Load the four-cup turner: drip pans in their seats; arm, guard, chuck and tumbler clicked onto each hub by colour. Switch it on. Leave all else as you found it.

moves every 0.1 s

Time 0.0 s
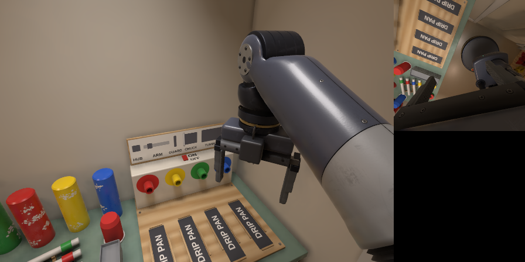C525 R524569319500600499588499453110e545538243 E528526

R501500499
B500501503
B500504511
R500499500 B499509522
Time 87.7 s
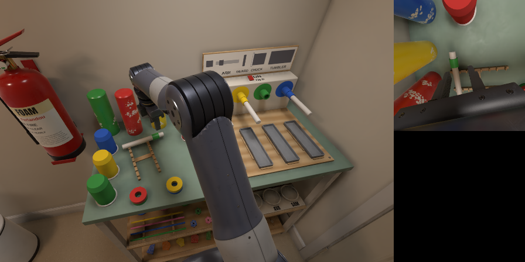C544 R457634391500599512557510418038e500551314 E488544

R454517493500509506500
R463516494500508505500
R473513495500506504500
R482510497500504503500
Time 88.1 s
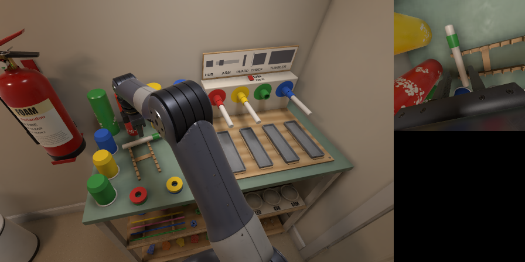C544 R439642388495599512545513412038e492557317 E488544

R492506499
R497503499
hold
hold
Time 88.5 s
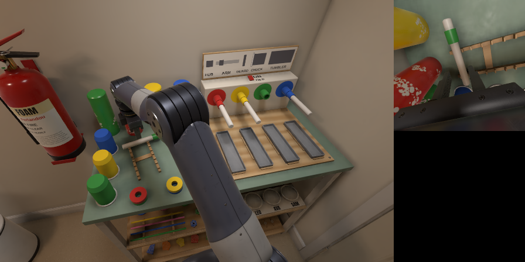C544 R437644388494599512544514411038e491558317 E488544

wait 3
R502499500
R503499500
hold
hold
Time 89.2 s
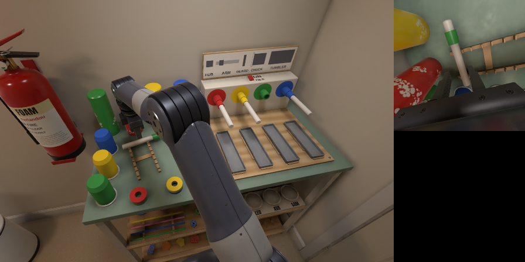C544 R438644388494599512544514411038e491558317 E488544

hold
R501502500
R501507500
R501514501
R501519501
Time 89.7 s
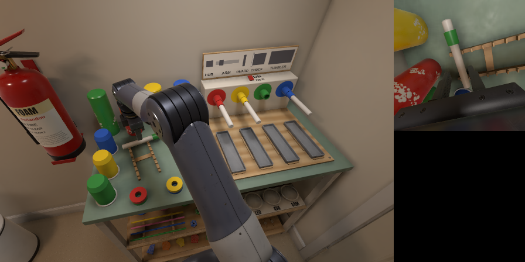C544 R438647389494599512544514411038e490559318 E488544

R500523501
R500524501
R500521501
R500515501
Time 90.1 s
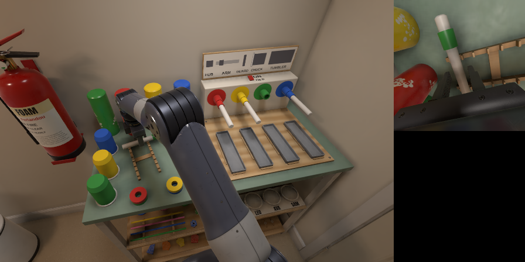C544 R438657389494599512544514411038e488563321 E488544

R501509500
R501503500
R501500500
hold
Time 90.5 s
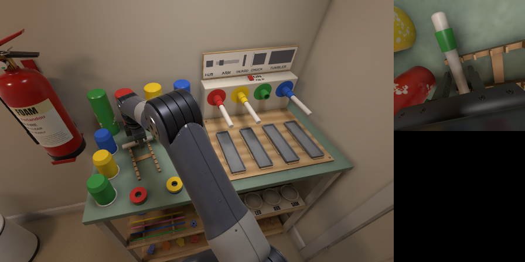C544 R437660390494599512544514411038e488565322 E488544

hold
hold
R501499499500500500462
hold
hold
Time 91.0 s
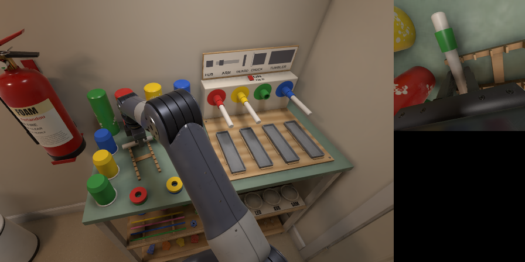C544 R437660390494599512544514411021e488565322 E488544

hold
hold
hold
R501496499
R502490500
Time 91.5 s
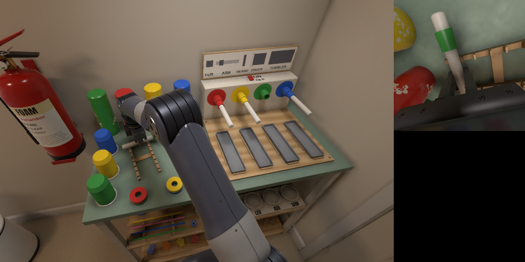C544 R437660389494599512544514411020e488564322 E488544

R506480500500498500500
R512471501500496499500
R522463502500492499500
R533458504500488498500
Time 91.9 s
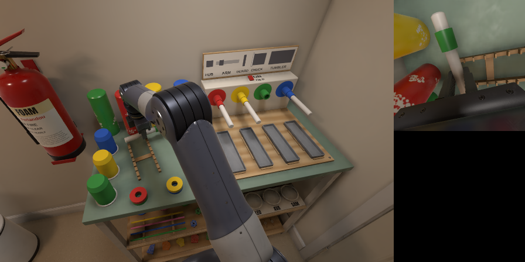C544 R444646391494599512552513416020e492559319 E488544

R542456506500486497500
R547459506499485497500
R550463506499485497500
R553467506499485497500
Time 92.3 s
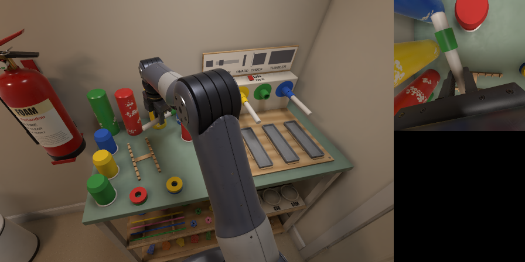C544 R464629394495599510570510430020e504551315 E488544

R554471505499485498500
R556474505500485498500
R557477505500485497500
R559480505499485497500
